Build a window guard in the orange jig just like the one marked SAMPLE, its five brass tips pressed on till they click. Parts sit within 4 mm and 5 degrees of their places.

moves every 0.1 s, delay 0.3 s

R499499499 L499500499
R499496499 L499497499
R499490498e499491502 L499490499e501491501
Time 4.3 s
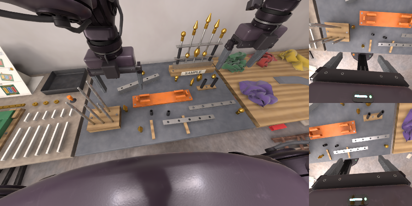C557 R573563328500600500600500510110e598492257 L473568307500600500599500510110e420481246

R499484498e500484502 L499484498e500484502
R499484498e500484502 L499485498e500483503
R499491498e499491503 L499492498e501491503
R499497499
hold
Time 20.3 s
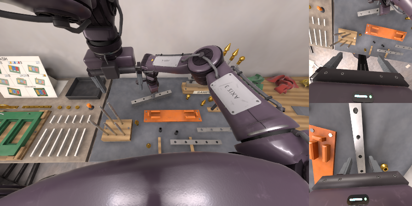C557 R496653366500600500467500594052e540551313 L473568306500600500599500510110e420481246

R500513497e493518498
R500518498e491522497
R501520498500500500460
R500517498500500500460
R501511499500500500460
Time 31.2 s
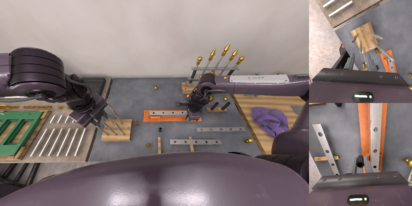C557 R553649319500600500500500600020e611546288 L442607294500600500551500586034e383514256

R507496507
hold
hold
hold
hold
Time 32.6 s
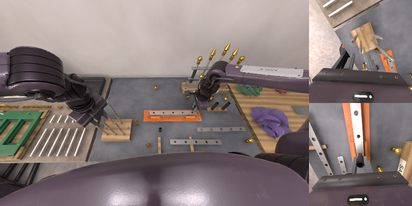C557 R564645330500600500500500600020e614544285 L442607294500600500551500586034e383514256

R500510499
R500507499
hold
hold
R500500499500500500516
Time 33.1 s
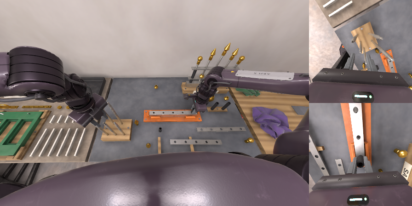C557 R564651330500600500500500600020e613547286 L442607294500600500551500586034e383514256

hold
hold
hold
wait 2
R500497498
R500489498
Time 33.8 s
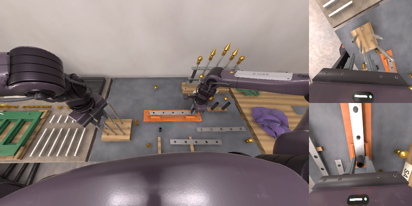C557 R564652330500600500500500600036e613547286 L442607294500600500551500586034e383514256

R499480499500500500507
R494469497e501487498
R487464493
R474478486
R462497479
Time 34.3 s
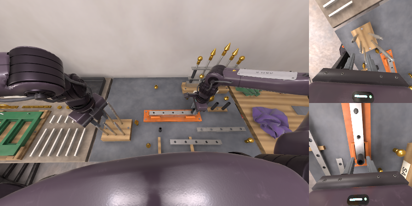C557 R564648330500600500500500600036e614546285 L442607294500600500551500586034e383514256

R456509477
R455513477e474503527
R455515476e470504528
R456515476e465507528
R457514477
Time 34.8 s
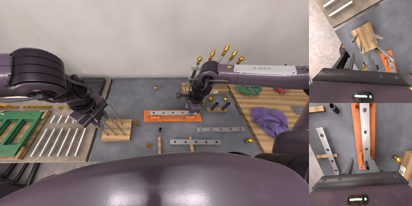C557 R551640323500600500500500600043e609544291 L442608294499600500551500586034e383514257

R457514477
R459514478
R462513480
R471509484
R481506489
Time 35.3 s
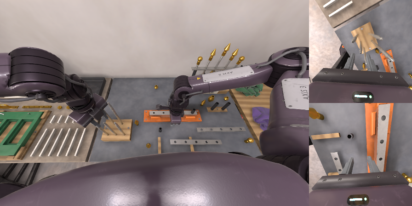C557 R524649310500600500500500600043e590548306 L442608294500600500551500586034e383514256

R492503494
hold
R501499499
hold
R501501500
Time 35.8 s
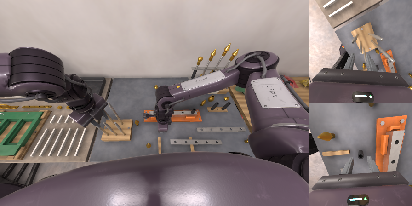C557 R510654303500600500500500600043e576554311 L442608294500600500551500586034e384514256

R500507500e496500501
R498513500e494503502
R498517501e493509501
R500520500500500500460e495513500
R501518499500500500460
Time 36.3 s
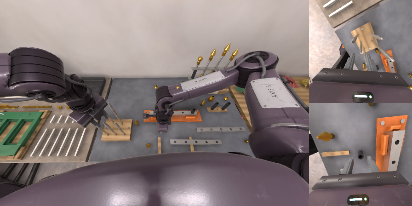C557 R510655303500600500500500600043e576553312 L442608294500600500551500586034e383514256

R501513499500500500460
R501506499
hold
R501499499500500500469
hold
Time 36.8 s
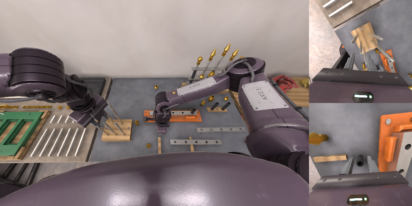C557 R509665303500600500500500600043e573559312 L442608294500600500551500586034e383514256

hold
R500499499
hold
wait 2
R501491499
R500482501
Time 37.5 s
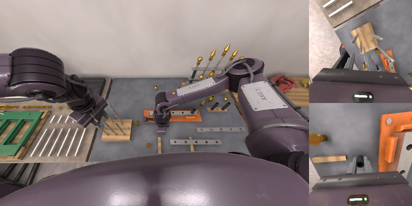C557 R509665303500600500500500600020e573559312 L442608294500600500551500586034e383514256

R496476511
R492473522
R488474532
R485478538e487485503
R485481538e486486504
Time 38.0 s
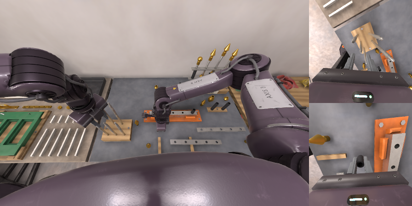C557 R508657307500600500500500600020e574556312 L442608294500600500551500586034e383514256

R487482534e487489503
R491486525e489492502
R494490516
R498495507
R500498502
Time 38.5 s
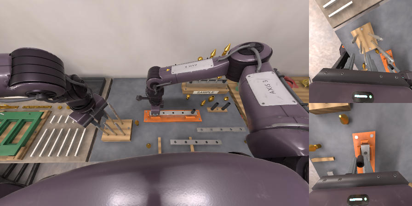C557 R501647326500600499500501600020e568548313 L442608294500600500551500586034e383514256

hold
hold
hold
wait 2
R502499499
hold
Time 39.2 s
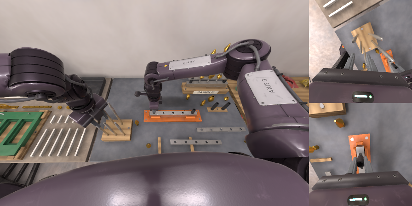C557 R499645330500600500500500600020e565547314 L442608294500600500551500586034e383514256

hold
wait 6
R501505498 L500509500
R501511498500500501500 L499520502500499499500e497514511
R500514499 L499528502e496521515
R500513500 L500530500501500500466e499519516
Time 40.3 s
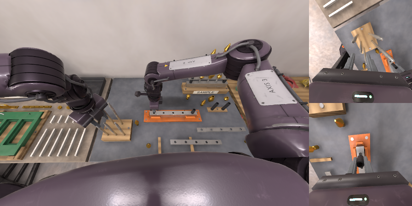C557 R499645330500600500500500600020e566547314 L442608294500600500551500586034e383514256

R501510499 L501525499e499517513
R502507499 L502517498e499516510
L502508498e499510506
Le500504503
hold
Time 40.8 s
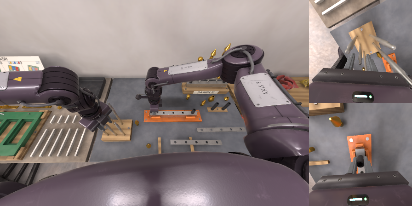C557 R499651329499600499500501600020e565550313 L442622295500600500550500587034e382523262

hold
hold
hold
L501499499
hold
hold
L502499499
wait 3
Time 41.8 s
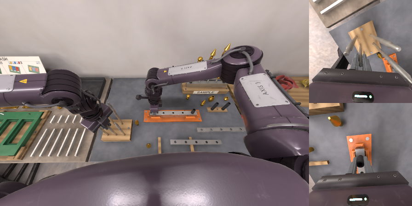C557 R499652330499600500500500600020e565551314 L442624295500600500550500587011e381526264

R501500499501500500516
hold
hold
hold
hold
hold
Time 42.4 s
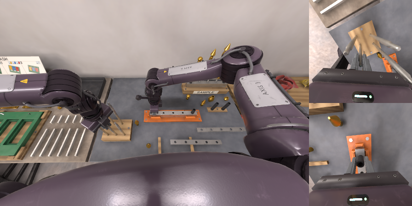C557 R499652330499600500500500600032e565551314 L442624295500600500550499587011e382525264

R501493498 L501494499
R501483498 L501485499
R506472499500501501500 L501474499
R515464499500504500500e519478496 L502464499
R527460499500507500500e524469492 L506457501e504482491
R537463498499509500500e532469488 L511454505e510476496
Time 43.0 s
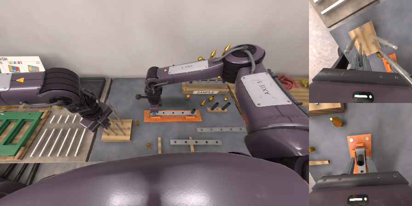C557 R499649329499600500500500600036e565549313 L442621295500600500550500587011e381525262

R543465498499511500500e536469483 L521458511e521468505
R546467499500512500500e537474480 L531469518e530468516
R545467499500512500500e535476477 L538479523e535475526
R544467499499512499500e532478474 L542488524e537484531
R543466499500511499500e530478471 L542492524e539489532
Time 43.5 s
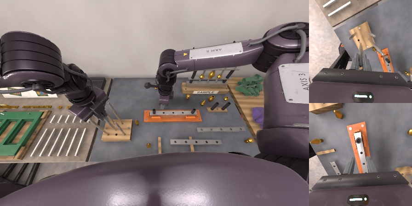C557 R512631329499600500512500599036e582534308 L445602297501600500550499587011e385513259

R543466498500511499500e529480469 L541493525e540492530
R542467497500511500500e525483469 L542493524e542494528
R540468498499511500500e521486470 L542493524e543496525
R535473498499510499500e515490476 L542493524e544498521
R525481498500507499500e508491483 L541494525e545500519
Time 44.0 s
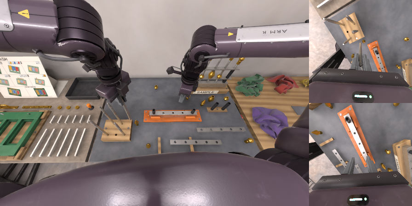C557 R539611329499600501536500593036e600522291 L468593311500600500550500587011e405504274

R513488499500504499500e503492490 L539496524e545502516
R504494499e499495498 L535500522
L525506516
R498499499 L513512508
L503512501
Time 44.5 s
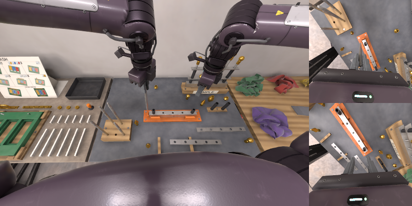C557 R554599328499600500550500587036e608516278 L492590325500600500550500587011e429502284

L498505499
L498500498
hold
hold
hold
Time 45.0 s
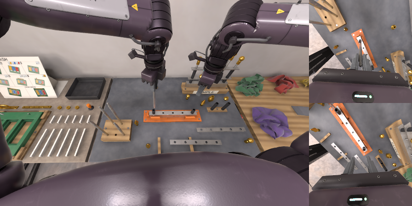C557 R555598328500600500550500587036e608516278 L499595330500600500550499587011e437505288

hold
R497499499 L496499498
L496499498
hold
hold
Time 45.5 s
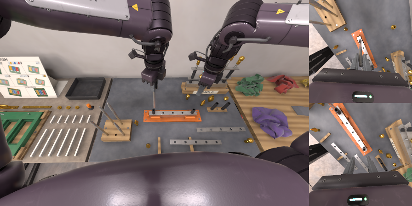C557 R555598328500600500550500587036e608516278 L499595330500600500550500587011e437506288

hold
hold
hold
hold
hold
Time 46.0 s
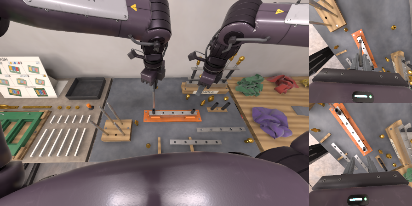C557 R554598328500600500550500587036e608516278 L499595330500600500550499587011e437505288

hold
L498507498
L498514499
L498516499499500500500
L499514499
L499512498
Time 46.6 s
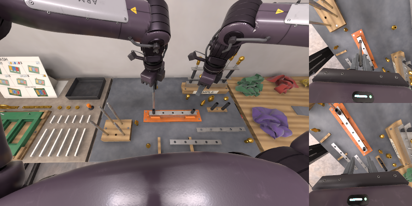C557 R554598328500600500550500587036e608516278 L498597330500600500550500587011e437506289

L499512498
L499514498
L499517498
L498519499
L499520499
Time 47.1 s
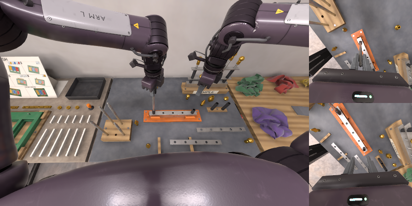C557 R554598328500600500550500587036e608516278 L498605330500600500550500587011e437510291

L499520499
L499520498
L499516498
L499511498
L499505498
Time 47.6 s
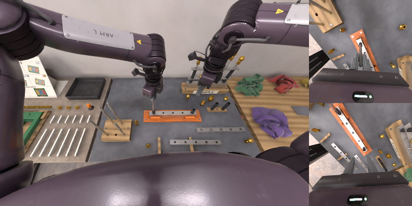C557 R554598328500600500550500587036e608516278 L498616330500600500550500587011e438516295

hold
hold
hold
L498500499500500500516
hold
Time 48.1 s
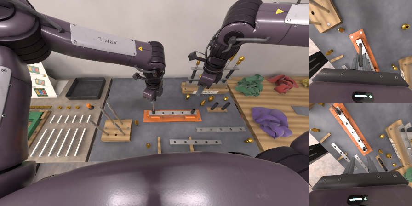C557 R554598328500600500550500587036e608516278 L498621330500600500550500587011e438519296

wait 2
L499500499
hold
L499498498
L499489498
L499477499
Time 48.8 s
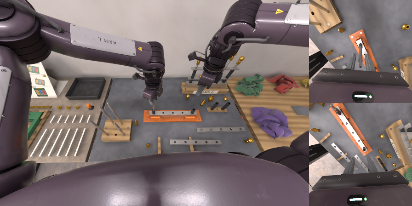C557 R554598328500600500550500587036e608516278 L498621330500600500550500587027e438519296

L496466500
R497499498 L490464502
R489500495501499501500 L475484508500499500500
R478501491 L459508514
R464502488501498501500 L451522517499499500500
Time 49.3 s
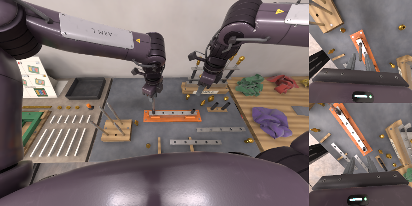C557 R554598328500600500550500587036e608516278 L498612330500600500550500587027e437514294

R453503484501496502500e481492515 L451524518500498500500
R449504481501496503500e478492517 L452523517
R449503480501496503500e475493519 L453522515500499500500
R448503480501496504500e471494520 L455521515500498500500
R447504480501496504500e467495521 L459520514
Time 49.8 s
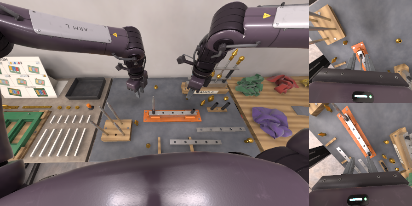C557 R542599325498600502548500588036e602513283 L480614337500600499548500587027e425515292

R447504481502496503500e464496521 L467515512501499500500
R448504481502496503500e461497519 L477511508e490514502
R448504480501496504500e460499517 L488505503e494512502
R448503481501496504500e458500515
R449503481501496503500e456502514
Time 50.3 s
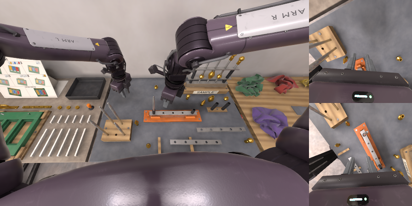C557 R512602314492600504540500592036e586510294 L455627347500600499546500589027e416521292

R449504481501496503500e455503511
R449504481501496504500e455504507
R449504481501496504500e456504504
R450504481501497503500e456506502
R454503483501497503500e460506499
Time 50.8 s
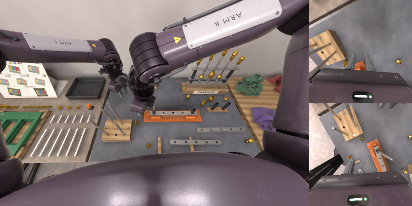C557 R483605304487599505533500594036e562509301 L452628348500600500546500589027e414523292

R465502486501497503500e470505497
R477501490501498502500
R490500495
R499499498500500501500
hold
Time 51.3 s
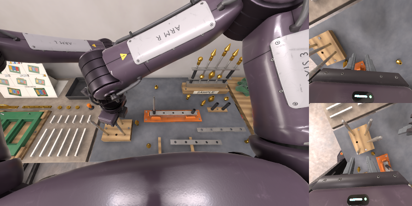C557 R457607295481598505527500596036e540511302 L453628348500600500546500589027e415524292

hold
hold
hold
L501499498
R503499499 L503499498
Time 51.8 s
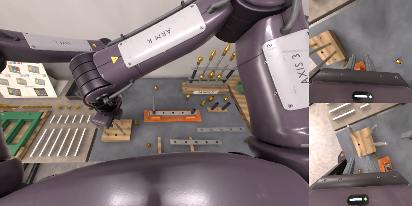C557 R454607294480598506526500596036e537512301 L453628348500600500546500589027e414523292

hold
L502499499
hold
hold
R499506500
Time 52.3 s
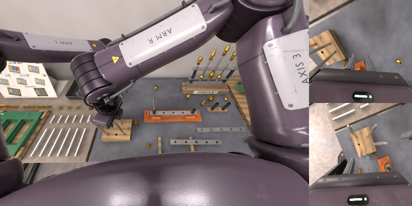C557 R454607294480598506526500596036e538512301 L453628348500600500546500589027e414523292

R498514501
R499521501
R500524500500499500500
R501524500
R501521499500500500464e494510503
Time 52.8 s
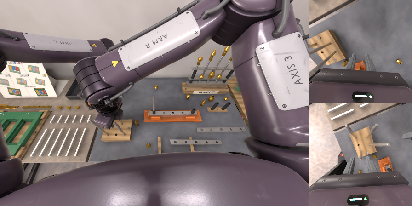C557 R454611295480598506526500596036e536514302 L453628348500600500546500589027e414523292

R502517498e495507502
R501512498
R501506499
hold
hold
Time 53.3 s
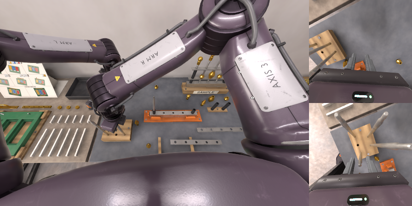C557 R454623295480598505526500597036e532520304 L453628348500600500546500589027e414524292

L501499499
hold
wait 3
R501489499
R502478499
R502466499
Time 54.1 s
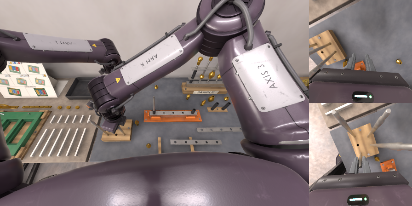C557 R453624295480598505526500597011e532521304 L453628348500600500546500589027e414523292

R503457499e513479493
R507451500e518475491
R513451503e524477491
R525457507e534481494
R535465511e542486496
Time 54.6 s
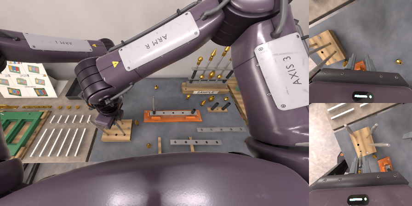C557 R454608295480598505526500597011e536514302 L453628348500600500546500589027e414523292

R543477513e547492498
R549488514e549498498
R550495515e550502496
R550498515e549505493
R550499515e548507491
